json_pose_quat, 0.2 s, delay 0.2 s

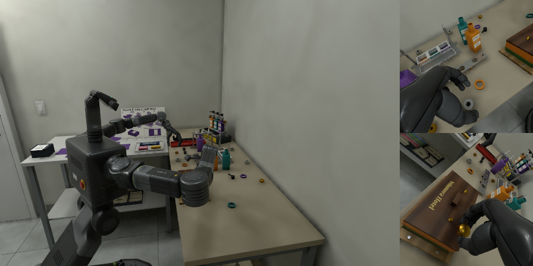R 419 -287 113, 0 0 -100, 57 82 -1, 21, tips 15 29 124, 24 65 125, 7 63 125, -10 42 58, -22 41 53. L 588 142 142, -29 -18 -94, -68 73 7, 50, tips 15 -14 125, 24 -79 125, 6 -79 125, -10 -40 66, -21 -39 60. Base. Camera -337 -991 719, 69 65 -32, 69 -73 0
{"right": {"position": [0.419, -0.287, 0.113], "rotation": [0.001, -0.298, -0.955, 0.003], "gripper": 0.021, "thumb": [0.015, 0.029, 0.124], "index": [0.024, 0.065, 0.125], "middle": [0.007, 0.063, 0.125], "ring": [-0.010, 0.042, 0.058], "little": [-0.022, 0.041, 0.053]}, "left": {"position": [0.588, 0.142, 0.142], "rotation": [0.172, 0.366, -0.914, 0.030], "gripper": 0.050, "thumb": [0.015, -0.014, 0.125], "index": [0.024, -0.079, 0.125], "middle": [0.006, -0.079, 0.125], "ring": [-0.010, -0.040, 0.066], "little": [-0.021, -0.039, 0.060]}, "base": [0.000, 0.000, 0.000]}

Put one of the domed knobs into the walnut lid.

{"right": {"position": [0.426, -0.259, 0.115], "rotation": [0.001, -0.268, -0.963, -0.002], "gripper": 0.006, "thumb": [0.016, 0.034, 0.123], "index": [0.024, 0.062, 0.124], "middle": [0.006, 0.061, 0.124]}, "left": {"position": [0.588, 0.143, 0.143], "rotation": [0.171, 0.367, -0.914, 0.030], "gripper": 0.049, "ring": [-0.010, -0.040, 0.065]}}
